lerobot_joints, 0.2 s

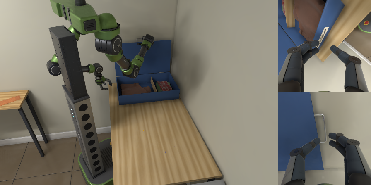R joints -29 32 87 25 -82 -32, 654 237 1284, 42 90 -10, 4 9 99, 22, tips 0 -20 145, 12 19 147, -12 19 147. L joints -3 -49 128 0 -82 3, 231 218 940, 60 0 -80, -80 1 -60, 30, tips 0 24 145, 12 -23 146, -12 -23 147. Torso joints 797. Base. Camera -366 -1204 1963, 45 68 -59, 83 -56 -1
{"right_j1.pos": -28.6, "right_j2.pos": 32.3, "right_j3.pos": 87.1, "right_j4.pos": 24.7, "right_j5.pos": -82.3, "right_j6.pos": -31.6, "right_grip.pos": 17, "right_thumb_x.pos": 0.0, "right_thumb_y.pos": -19.7, "right_thumb_z.pos": 145.3, "right_index_x.pos": 11.5, "right_index_y.pos": 19.0, "right_index_z.pos": 146.9, "right_middle_x.pos": -11.5, "right_middle_y.pos": 18.9, "right_middle_z.pos": 146.7, "left_j1.pos": -3.2, "left_j2.pos": -48.7, "left_j3.pos": 127.8, "left_j4.pos": -0.2, "left_j5.pos": -82.0, "left_j6.pos": 2.9, "left_grip.pos": 24, "left_thumb_x.pos": 0.0, "left_thumb_y.pos": 24.3, "left_thumb_z.pos": 145.4, "left_index_x.pos": 11.5, "left_index_y.pos": -22.8, "left_index_z.pos": 146.3, "left_middle_x.pos": -11.5, "left_middle_y.pos": -22.7, "left_middle_z.pos": 146.6, "t1.pos": 796.8, "forward.pos": 0.0, "left.pos": 0.0, "turn_left.pos": 0.0}

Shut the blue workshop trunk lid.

{"right_j1.pos": -31.2, "right_j2.pos": 37.8, "right_j3.pos": 77.9, "right_j4.pos": 23.3, "right_j5.pos": -77.9, "right_j6.pos": -31.0, "right_grip.pos": 18, "right_thumb_x.pos": 0.0, "right_thumb_y.pos": -19.6, "right_thumb_z.pos": 145.5, "right_index_x.pos": 11.5, "right_index_y.pos": 19.1, "right_index_z.pos": 146.9, "right_middle_x.pos": -11.5, "right_middle_y.pos": 18.2, "right_middle_z.pos": 146.7, "left_j1.pos": -3.2, "left_j2.pos": -48.7, "left_j3.pos": 127.8, "left_j4.pos": -0.2, "left_j5.pos": -82.0, "left_j6.pos": 2.8, "left_grip.pos": 24, "left_thumb_x.pos": 0.0, "left_thumb_y.pos": 24.4, "left_thumb_z.pos": 145.4, "left_index_x.pos": 11.5, "left_index_y.pos": -22.9, "left_index_z.pos": 146.2, "left_middle_x.pos": -11.5, "left_middle_y.pos": -22.8, "left_middle_z.pos": 146.5, "t1.pos": 796.8, "forward.pos": -0.1, "left.pos": -0.1, "turn_left.pos": 0.0}
